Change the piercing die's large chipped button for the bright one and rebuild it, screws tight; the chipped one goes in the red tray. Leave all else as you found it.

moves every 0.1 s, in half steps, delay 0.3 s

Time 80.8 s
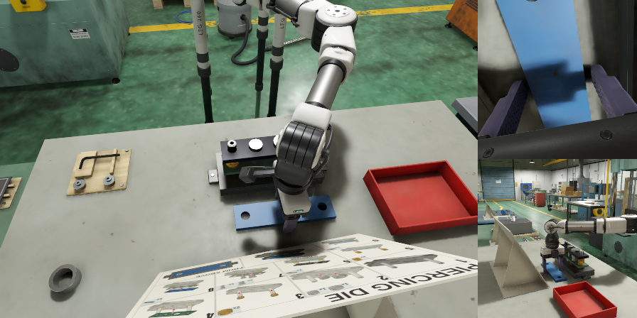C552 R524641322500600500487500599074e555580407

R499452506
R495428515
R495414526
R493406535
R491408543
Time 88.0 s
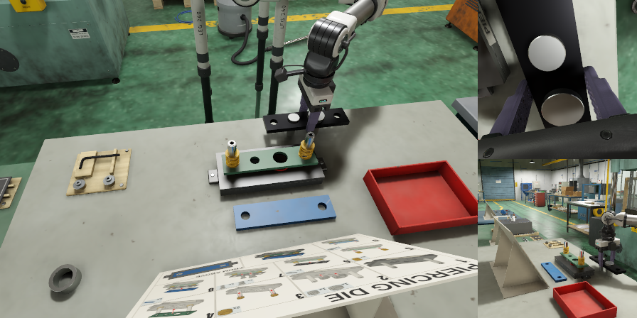C552 R545631385500600500486500599056e594577461

R500532500
R500522500
R498514501
R498510501
hold
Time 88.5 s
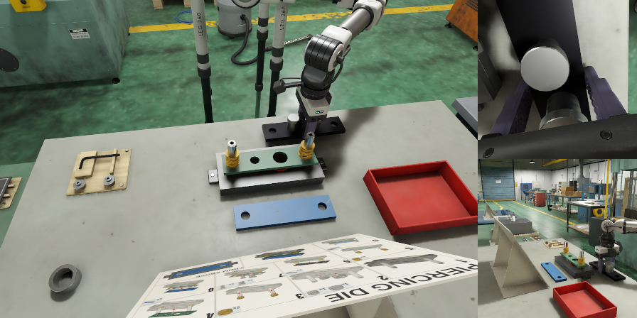C552 R545640385500600500486500599056e594581461

hold
R500494500
hold
hold
hold
R500500500500500500518
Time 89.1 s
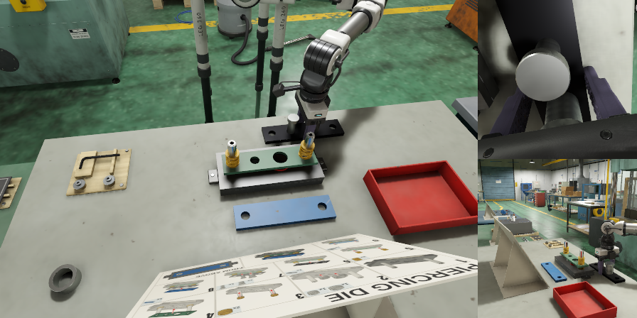C552 R545641385500600500486500599056e594581461

hold
hold
hold
hold
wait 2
R500484500
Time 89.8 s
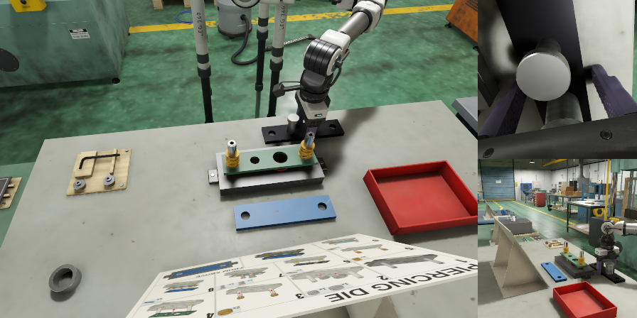C552 R545641385500600500486500599074e594581461

R500464500
R500440500
R500424500
R492418491
R482418478
R467422462
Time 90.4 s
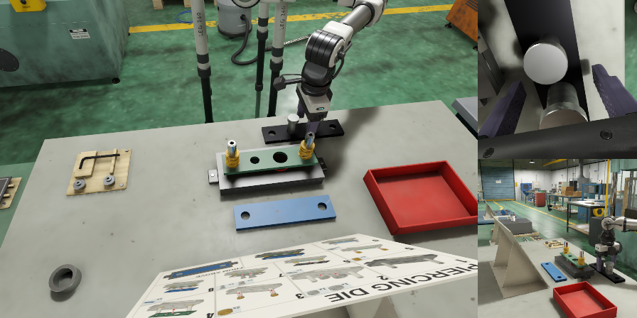C552 R545632385500600500486500599074e594575461

R458428448
R448442436
R441458428
R435474422
R434488421
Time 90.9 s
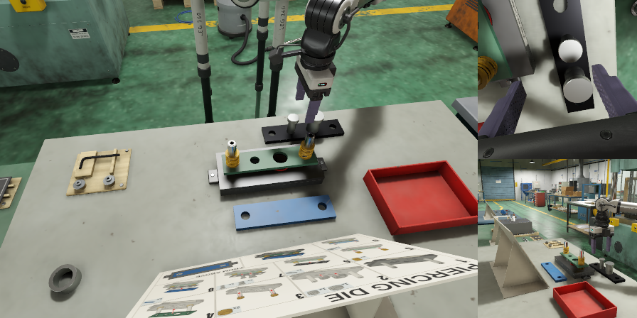C552 R536610374500600500487500599074e587564447

R438504426
R445518433
R462532453
R481542477
R495532491
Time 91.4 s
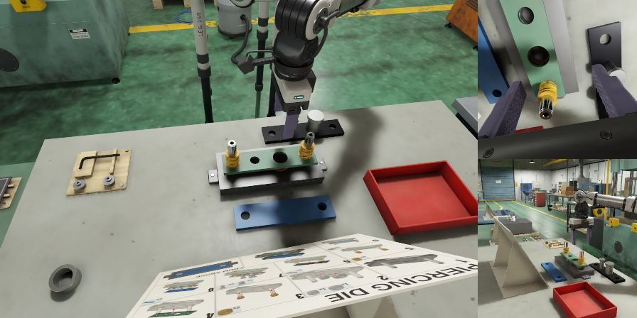C552 R521608356500600501487499599074e573562426

hold
hold
hold
R501522502
R501544502
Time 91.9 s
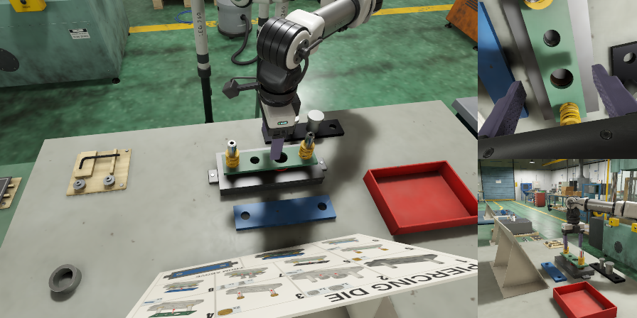C552 R517614351500600500487500599074e571565423

R501560502500502500500
R500562500
R500550500
R500532500
R501516502
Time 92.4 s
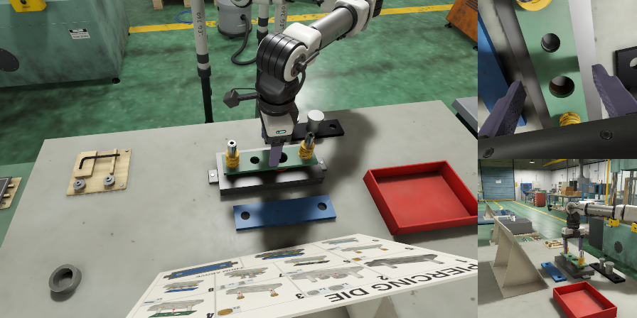C552 R517624351500600500487500599074e572570423

hold
hold
R500500500500500500460
R500500500500500500460
R500500500500500500460
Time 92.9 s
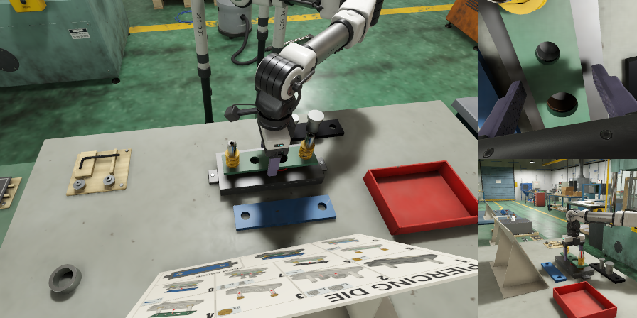C552 R517630352500600500487500599074e573572423

hold
R500500500500500500460
R500500500500500500460
R500500500500500500490
R500500500500500500490
R500500500500500500490
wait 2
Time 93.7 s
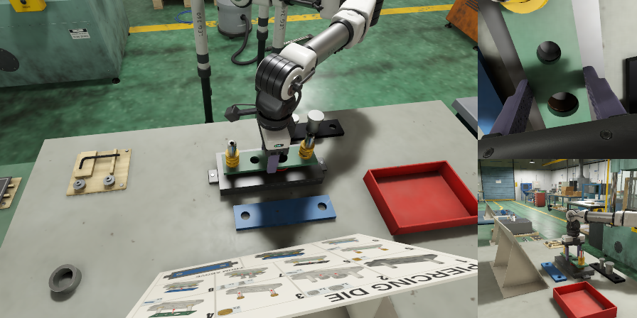C552 R517630351500600500487500599056e573572423

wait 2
R500480500
R500462500
R500442500
R500438500
R500432500
R500432500
R498434501
R495440503
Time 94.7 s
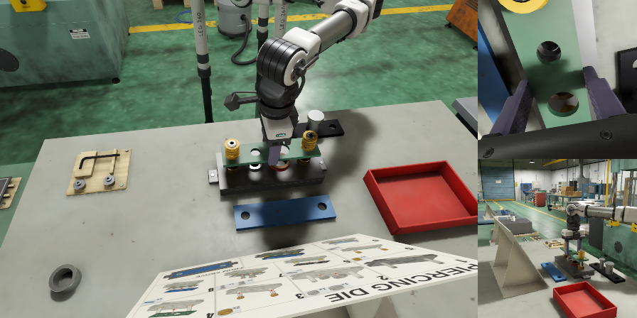C552 R517619351500600500487500599056e572566423

R481450514
R463462528
R442478543e491492494
R430494550
R423510555500500500500
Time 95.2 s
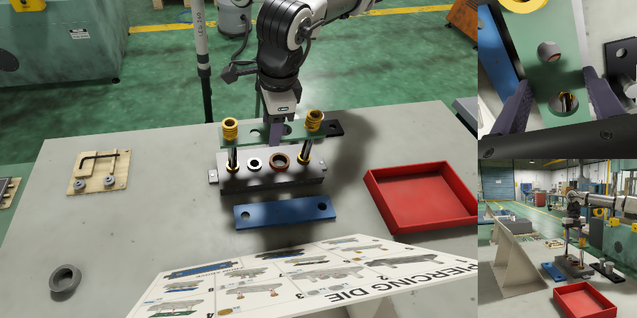C552 R514605353500600500487500599056e570559423

R426522555
R433538551
R440554544
R450566538
R457572534
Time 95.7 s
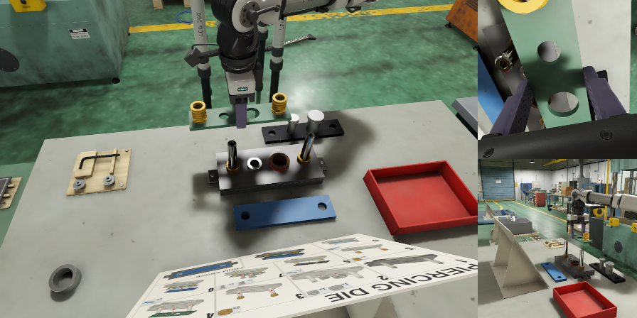C552 R496608367500600500487500599056e567560420

R463576528
R471576522
R482568513
R491556508
R498536504
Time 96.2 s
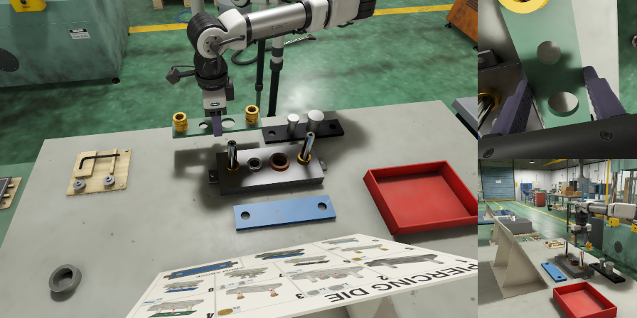C552 R484628375500600500487500599056e564568415

R501522502
R501512502
R500510500
R500504500
hold
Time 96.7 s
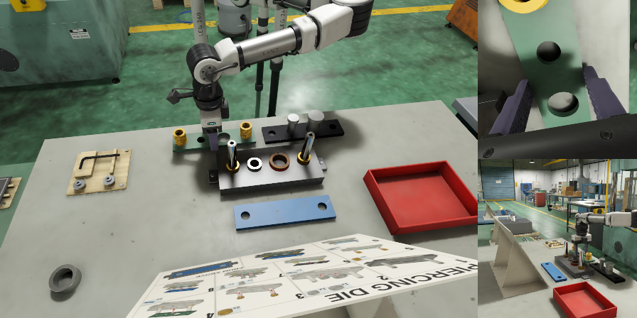C552 R482641377500600500487500599056e564574414

hold
R500496500
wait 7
R500500500500500500518
hold
hold
hold
hold
hold
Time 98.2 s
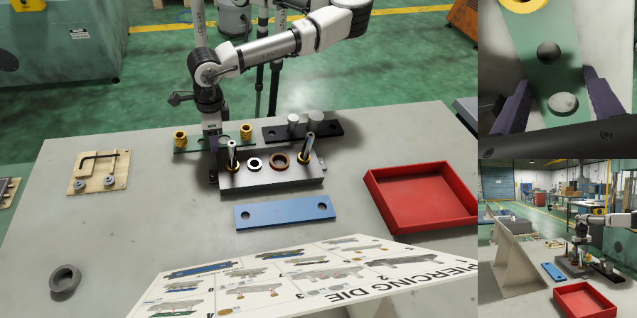C552 R482641377500600500487500599058e564574414

R500496500
R500480500
R502462499
R511444495
R526436484500500500494
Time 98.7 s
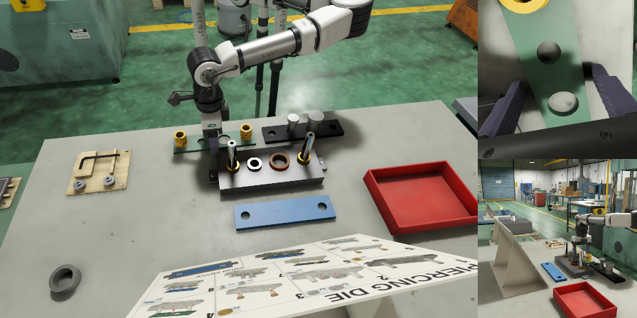C552 R482640377500600500487500599074e564573414

R549446469
R570460457
R581470452
R583470451
R583470451
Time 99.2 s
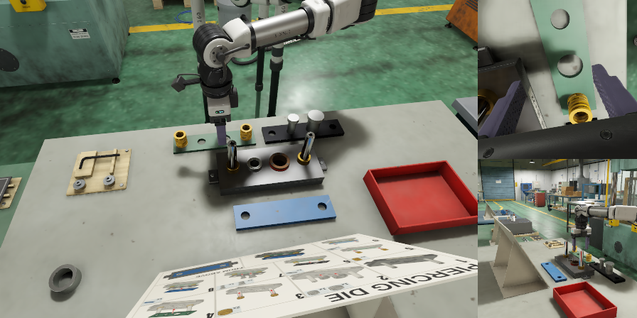C552 R494625370500600500487500599068e568567419

R583470451
R583472451
R578472454
R561478462
R543484474
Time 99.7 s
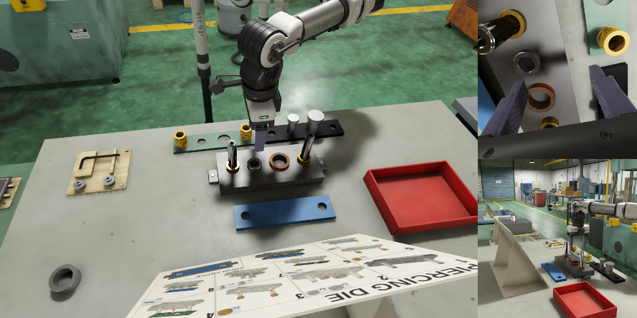C552 R514618358500600500487500599068e574565426

R522492486
hold
hold
R500504500
R500520500
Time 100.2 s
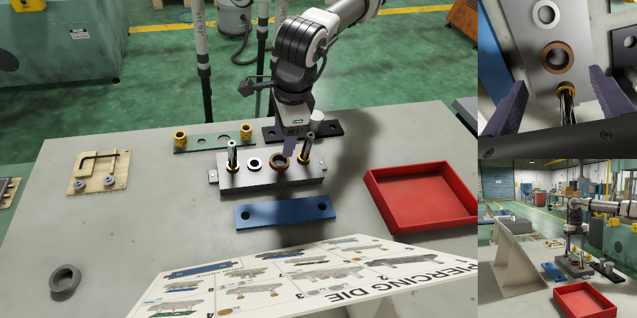C552 R524614352500600500487500599068e574564427

R500538500500498500500
R500554500
R500562500
R499554503
R499542503
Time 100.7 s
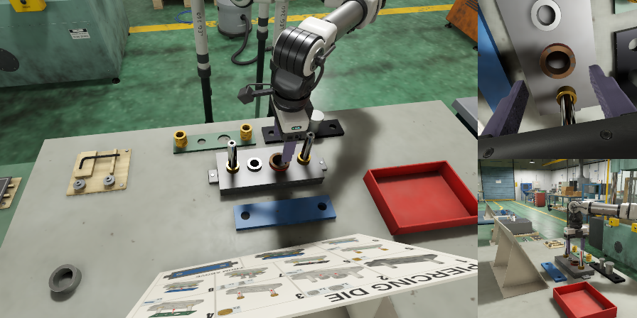C552 R524622352500600500486500599068e575567426

R500532500
R500528500
R500516500
hold
hold
